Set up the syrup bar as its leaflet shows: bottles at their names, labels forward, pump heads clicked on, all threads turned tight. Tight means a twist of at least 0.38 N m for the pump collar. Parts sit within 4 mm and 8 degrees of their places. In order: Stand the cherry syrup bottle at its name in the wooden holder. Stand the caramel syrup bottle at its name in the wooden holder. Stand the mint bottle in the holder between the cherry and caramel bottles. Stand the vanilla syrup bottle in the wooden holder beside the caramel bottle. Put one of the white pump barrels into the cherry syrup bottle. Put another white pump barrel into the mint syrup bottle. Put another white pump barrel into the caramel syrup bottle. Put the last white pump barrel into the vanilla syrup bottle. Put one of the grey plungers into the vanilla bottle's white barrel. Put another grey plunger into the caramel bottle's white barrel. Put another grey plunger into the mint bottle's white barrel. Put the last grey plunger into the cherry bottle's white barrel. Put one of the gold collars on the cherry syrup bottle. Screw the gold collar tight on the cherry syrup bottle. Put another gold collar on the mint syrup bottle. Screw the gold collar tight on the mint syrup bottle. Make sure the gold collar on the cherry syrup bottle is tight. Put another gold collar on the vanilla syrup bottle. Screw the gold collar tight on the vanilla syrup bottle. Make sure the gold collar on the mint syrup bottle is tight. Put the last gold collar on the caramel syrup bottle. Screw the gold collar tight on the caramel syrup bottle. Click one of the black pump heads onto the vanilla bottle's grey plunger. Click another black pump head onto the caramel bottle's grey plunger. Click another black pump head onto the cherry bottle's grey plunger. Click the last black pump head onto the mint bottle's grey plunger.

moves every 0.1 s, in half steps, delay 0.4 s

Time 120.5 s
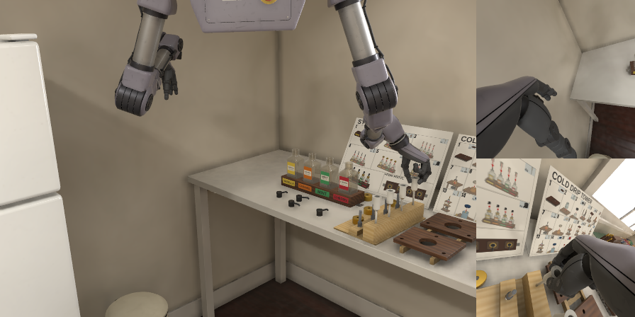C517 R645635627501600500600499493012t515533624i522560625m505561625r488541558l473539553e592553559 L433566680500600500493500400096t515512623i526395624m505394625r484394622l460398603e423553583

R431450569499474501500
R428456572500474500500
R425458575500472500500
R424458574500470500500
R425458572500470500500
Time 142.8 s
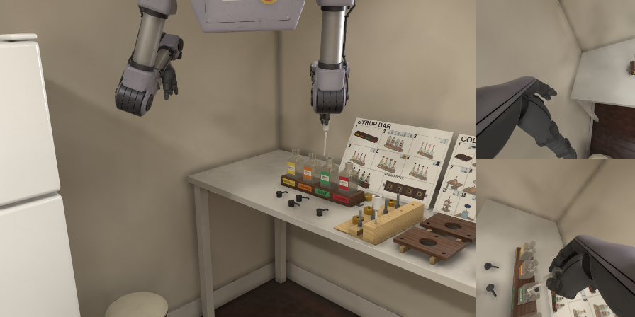C517 R577597688500600500487500599012t515532624i521557625m505560625r488543556l472540551e563557586 L433566680500600500493500400096t515512623i526395624m505394625r484394622l460398603e423553583

R496518507501498499500
hold
hold
hold
hold
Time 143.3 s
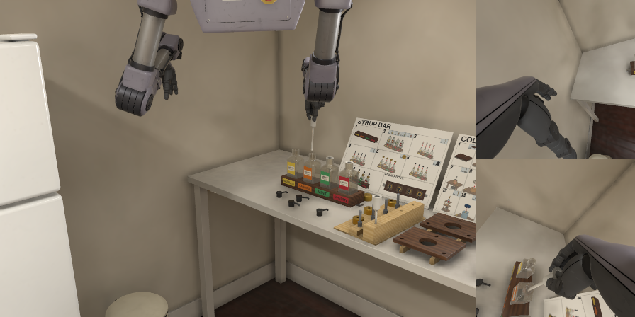C517 R569599705500600500473500596011t515532624i521557625m505560625r488543556l472540551e560552604 L433566680500600500493500400096t515512623i526395624m505394625r484394622l460398603e423553583

hold
R497510500505500494500
R494522500510500490500
R493542499
R499560501503500497500
R501576501
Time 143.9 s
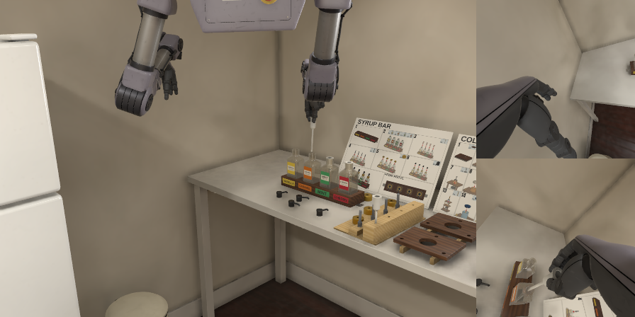C517 R568599705500600500473500596011t515532624i521557625m505560625r488543556l472540551e559552604 L433566680500600500493500400096t515512623i526395624m505394625r484394622l460398603e423553583

R500582500
R499576499
R500566500
R500548500
R500532500
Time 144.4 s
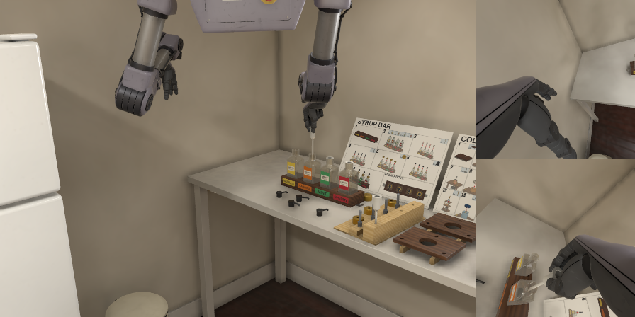C517 R568614705505600504473497596011t515532624i521557625m505560625r488543556l472540551e558552604 L433566680500600500493500400096t515512623i526395624m505394625r484394622l460398603e423553583

R500524500
R501524499
R501526499
R500522500
R500514500
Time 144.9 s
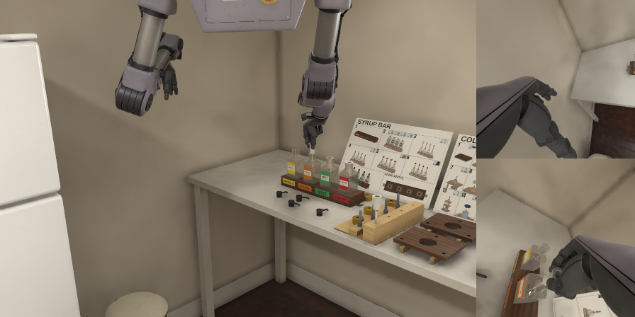C517 R568628705505600505473497596011t515532624i521557625m505560625r488543556l472540551e560551607 L433566680500600500493500400096t515512623i526395624m505394625r484394622l460398603e423553583

hold
R500504497t502519494i500494498m500488494
hold
Rt501514496i500495499m500491496
R500506497t500505499i500498500m500497499
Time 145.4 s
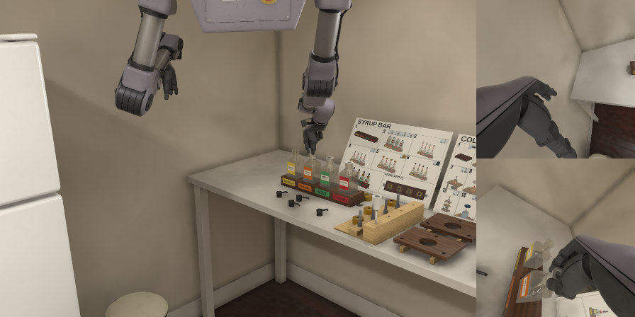C517 R568632706505600505473497596011t515532624i521556624m505560625r488543556l472540551e560550609 L433566680500600500493500400096t515512623i526395624m505394625r484394622l460398603e423553583

R499508499t500499500i500501500m500501500
R500508497
Rm500501500
Rt500499500i500501500m500502500
Rt500497500i500503500m500504501
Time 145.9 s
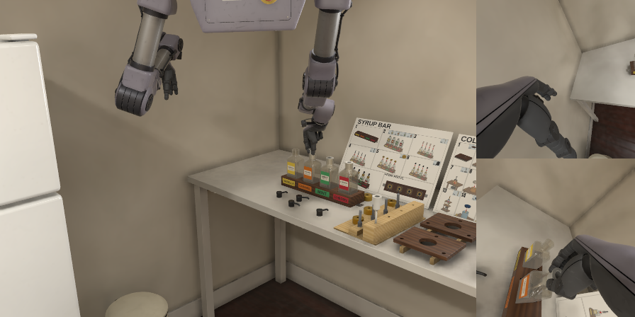C517 R568632706505600505473496596013t515530624i521556625m505560625r488543556l472540551e560550609 L433566680500600500493500400096t515512623i526395624m505394625r484394622l460398603e423553583

Rt500492500i501511500m500509501r500499503l500499502
Rt500487500i501514500m500511500r500498506l500499504
Rt500482501i501514501m500511500r500497507l500499504
Ri501510501m500508500r500499506l500499505
Rt500497500r500500504l500499504
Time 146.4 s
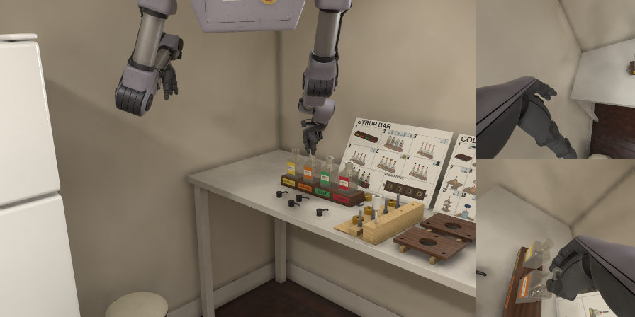C517 R568633706505600505473497596019t515529623i522562625m505565626r488542556l472540551e560550610 L433566680500600500493500400096t515512623i526395624m505394625r484394622l460398603e423553583

R500500500t500503500i500502500r500500503l500499503
R500496497t500503500i500501500m500501500
R504478490500496500500t500499501i500503500m500503500l500500501
R507462474500494500500t500498500m500503500
R519472441499488501500
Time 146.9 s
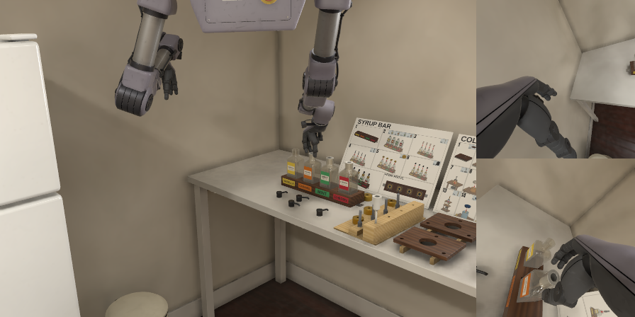C517 R568633705505600505473497596049t515513624i523577626m505577626r489540565l473538558e560550610 L433566680500600500493500400096t515512623i526395624m505394625r484394622l460398603e423553583

R529490410499482501500
R535500391499480501500
R535502388499478501500
R535502391497476503500
R537502392497476503500
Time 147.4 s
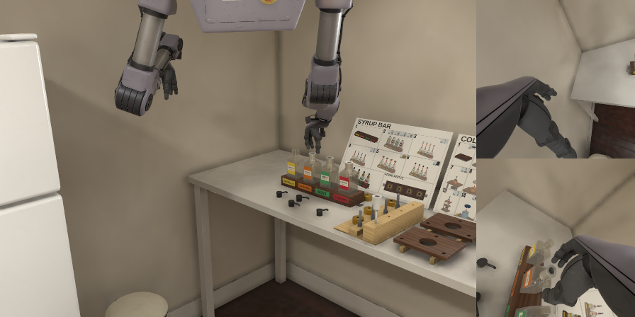C517 R571628694505600505465497594051t515514624i523580626m505580626r489540566l473538559e563555595 L433566680500600500493500400096t515512623i526395624m505394625r484394622l460398603e423553583

R537502390497474503500
R534504390497474503500
R535502391497474503500
R535502394496474502500
R537502392497472500500
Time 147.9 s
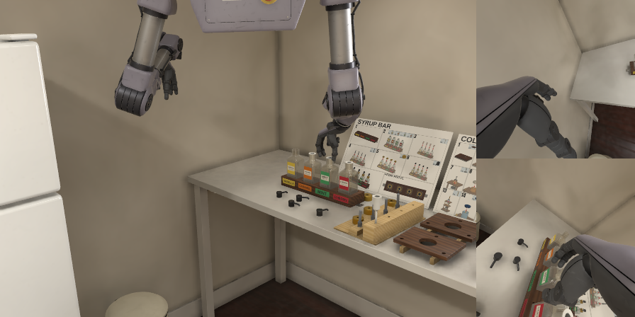C517 R580628669503600505449498586051t515514624i523580626m505580626r489540566l473538559e573558574 L433566680500600500493500400096t515512623i526395624m505394625r484394622l460398603e423553583

R534502395499474501500
R534502393497474503500
R535502391496476502500
R535502394496476502500
R534502395499476501500
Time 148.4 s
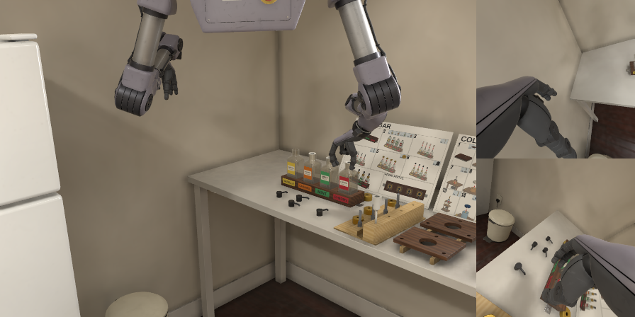C517 R588628640502600503429499571051t515513624i523580626m505580626r489540566l473538559e590552552 L433566680500600500493500400096t515512623i526395624m505394625r484394622l460398603e423553583

R535502394499478501500
R534502395497480500500
R532502401497482500500
R526504415497484500500
R516516447499490501500
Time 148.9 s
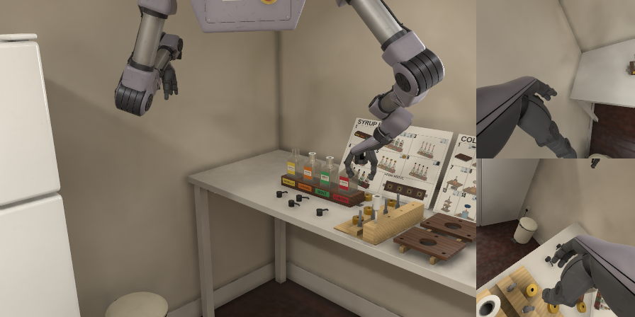C517 R598628609500600502415499552051t515513624i523580626m505580626r489540566l473538559e612532534 L433566680500600500493500400096t515512623i526395624m505394625r484394622l460398603e423553583

R509526473499494501500
R501520493
hold
hold
hold
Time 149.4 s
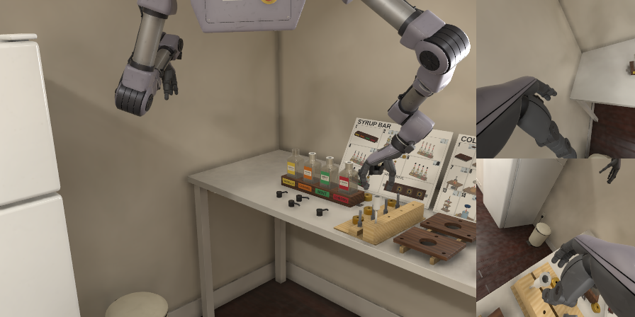C517 R604631591500600500409500541051t515513624i523580626m505580626r489540566l473538559e619524530 L433566680500600500493500400096t515512623i526395624m505394625r484394622l460398603e423553583

R500518500t500502500i500498500m500498500
R500534500t500506500i499495499m500495499
R499538501m500495499
R499528501t500505500i500495500m500495500
R500516500t500504500i500496500m500496500
R500506500t500503500i500496500m500496500
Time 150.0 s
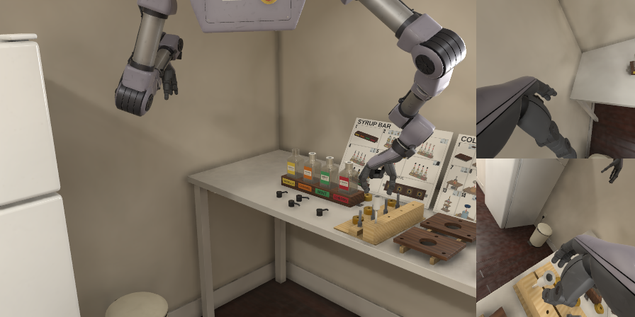C517 R604634591500600500409500541051t515514624i523580626m505580626r489540566l473538559e617526530 L434566680500600500493500400096t515512623i526395624m505394625r484394622l460398603e423553583

Rt500503500i500495500m500495500
Rt500504500m500496500
Rt500504500i500496500m500496500
Rt500504500i500495500m500496500
Rt500504500m500496500
